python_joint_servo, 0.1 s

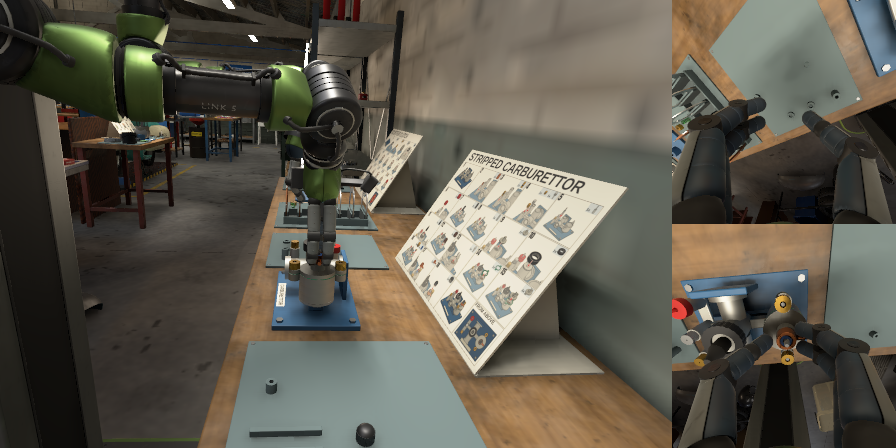R joints -17 -5 93 38 -79 101, 412 -53 110, 0 -2 -100, 3 -100 2, 26, tips 0 -22 146, 12 21 147, -12 21 146. L joints 5 -8 104 20 -113 51, 397 238 145, 15 18 -97, -62 -75 -23, 40, tips 0 29 146, 12 -28 146, -12 -28 146. Torso joints 826. Base. Camera 388 -641 331, 8 96 -28, 100 -7 6
right.servo_j([-0.297, -0.083, 1.619, 0.661, -1.376, 1.756])
right.gripper.move(0.026)
right.move_thumb(0.000, -0.022, 0.146)
right.move_index(0.012, 0.021, 0.147)
right.move_middle(-0.012, 0.021, 0.146)
left.servo_j([0.091, -0.147, 1.811, 0.352, -1.974, 0.883])
left.gripper.move(0.040)
left.move_thumb(0.000, 0.029, 0.146)
left.move_index(0.012, -0.028, 0.146)
left.move_middle(-0.012, -0.028, 0.146)
torso.move(0.826)
base.move(0.000, 0.000, 0.000)

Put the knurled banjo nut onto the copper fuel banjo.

right.servo_j([-0.289, -0.086, 1.656, 0.658, -1.408, 1.770])
right.gripper.move(0.027)
left.move_thumb(0.000, 0.030, 0.146)
left.move_index(0.012, -0.027, 0.146)
